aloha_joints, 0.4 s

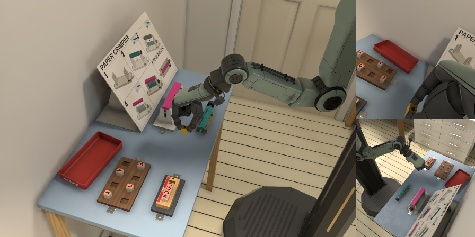R joints -39 -7 124 -10 -80 30, 432 270 147, -3 16 -99, 99 17 -1, 5, tips 19 38 149, 21 71 151, 8 54 76, -13 52 68. Torso joints 744. Camera 49 1020 992, 34 -63 -69, -87 -50 3
[-0.672, -0.122, 2.164, -0.174, -1.405, 0.532, 0.05, 0.019, 0.038, 0.149, 0.021, 0.071, 0.151, 0.008, 0.054, 0.076, -0.013, 0.052, 0.068, 0.744]

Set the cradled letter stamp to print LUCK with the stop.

[-0.912, -0.049, 1.946, -0.314, -1.313, 0.787, 0.00, 0.021, 0.055, 0.144, 0.024, 0.054, 0.144, 0.008, 0.054, 0.076, -0.013, 0.052, 0.068, 0.744]
